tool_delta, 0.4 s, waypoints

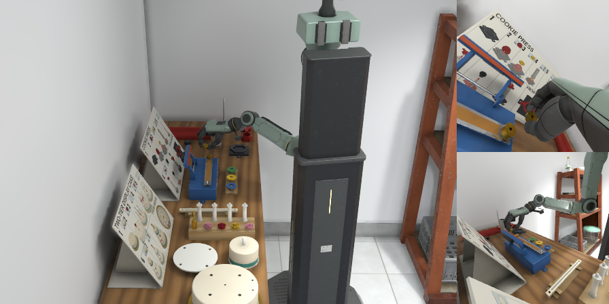R -101 1261 2389, -38 91 19, -89 -41 18, 16, tips 19 39 148, 30 75 149, 7 74 149, -13 52 67. Base. Camera 1388, 0 48 88, 100 0 0

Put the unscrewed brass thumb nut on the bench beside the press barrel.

R381509574543505518485t502524491i499488496m500488495r500500500
